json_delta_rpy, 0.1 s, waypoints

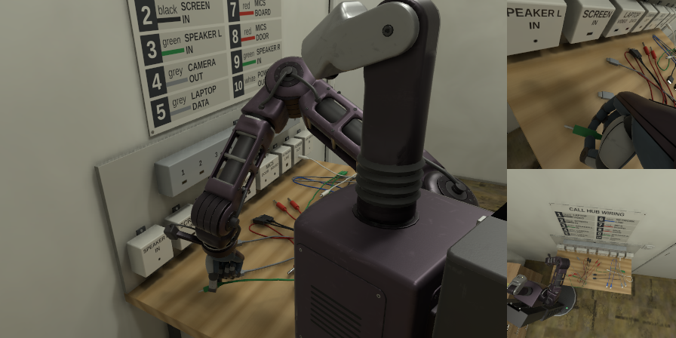R 379 33 911, -12 30 -95, 59 -75 -31, 1, tips 13 29 90, 16 47 91, 5 38 52, -9 36 47, -19 35 42. Base. Camera -143 333 1422, 72 -57 -40, -63 -77 -5

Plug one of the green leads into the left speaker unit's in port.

{"arm": {"position": {"x": -0.8, "y": 1.7, "z": 0.4}, "rotation": {"roll": -0.1, "pitch": -0.3, "yaw": 0.8}, "grip": 0.00, "thumb": {"thumb_x": 2.3, "thumb_y": 11.8, "thumb_z": -6.1}, "index": {"index_x": 1.7, "index_y": -11.9, "index_z": -6.9}, "middle": {"middle_x": 0.0, "middle_y": 0.0, "middle_z": -0.1}, "ring": {"ring_x": 0.6, "ring_y": -0.7, "ring_z": -0.3}, "little": {"little_x": 0.3, "little_y": 0.0, "little_z": -0.1}}, "base": {"forward": 39.5, "left": 17.8, "turn_left": 3.1}}
